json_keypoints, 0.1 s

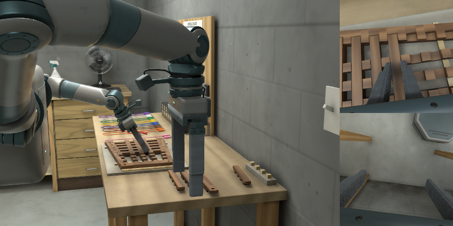R 428 -422 264, 0 0 -100, 0 100 0, 128. L 494 579 42, 50 0 -86, 0 -100 0, 21. Base. Camera 235 -1193 550, 20 96 -19, 98 -21 -1
{"right": {"points": [428.5, -422.4, 383.8, 428.3, -496.2, 263.7, 428.3, -348.2, 263.9]}, "left": {"points": [433.9, 579.3, 145.3, 494.3, 559.0, 41.6, 494.4, 599.6, 41.7]}, "base": [0.0, 0.0, 0.000]}

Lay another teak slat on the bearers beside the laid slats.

{"right": {"points": [428.7, -422.1, 383.8, 428.6, -495.9, 263.7, 428.5, -347.9, 263.9]}, "left": {"points": [433.8, 579.8, 144.8, 494.1, 554.3, 41.1, 494.2, 604.9, 41.1]}, "base": [0.0, 0.2, 0.000]}
